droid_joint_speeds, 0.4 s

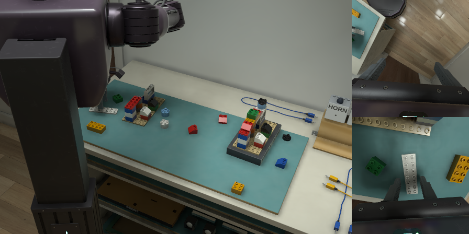R joints 71 20 -104 88 -69 -17 80, 419 -52 54, 0 0 -100, -97 23 0, 43. L joints -12 138 20 106 -76 45 126, 433 354 455, 0 0 -100, 0 100 0, 110. Torso joints 835. Base. Camera -922 -262 991, 80 -5 -60, -5 -100 1

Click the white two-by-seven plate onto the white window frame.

[-0.03, -0.01, -0.01, -0.04, 0.03, 0.00, -0.03, 0.61, 0.00, 0.00, 0.00, 0.00, 0.00, 0.00, 0.00, 0.00, 0.000, 0.000, 0.000, 0.000]
